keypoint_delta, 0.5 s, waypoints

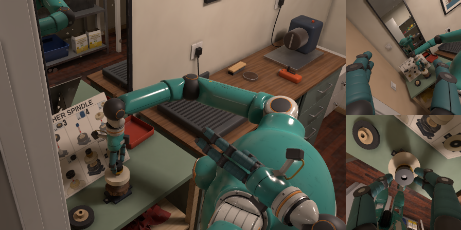R -143 925 956, 0 100 -1, 12 1 99, 46, tips 0 -32 145, 12 31 147, -12 31 147. L 134 469 540, -53 1 85, 68 61 41, 126, tips 0 75 145, 12 -74 147, -12 -74 147. Base. Camera 1085, 4 59 81, 100 -6 0

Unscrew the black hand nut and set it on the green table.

R500500500465500509534500491t500500501i500500500m500500500 L500500500 B500500500
